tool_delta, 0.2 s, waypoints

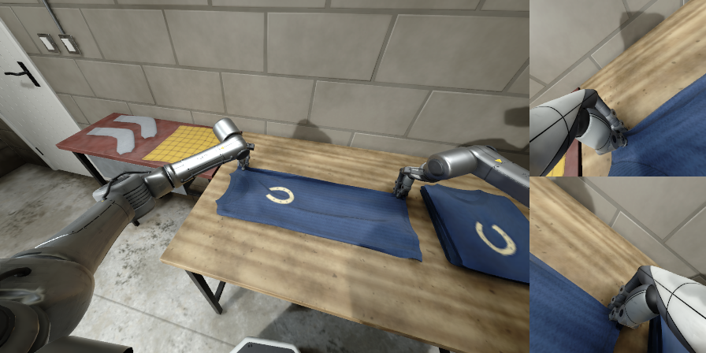R 509 561 494, -3 99 -11, 26 11 96, 0, tips 17 41 135, 26 54 136, 8 56 137, -11 51 132. L -90 561 653, -3 99 -11, -25 -11 -96, 0, tips 16 -38 135, 25 -53 135, 6 -55 137, -11 -51 131. Base. Head 7 44. Camera 584, 0 69 72, 100 0 0

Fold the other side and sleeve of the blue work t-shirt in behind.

R500505501t507547473i492474486m497483491r500500500 L500496500500500500500t507452474i492525486m499517490r500500500 B500500500
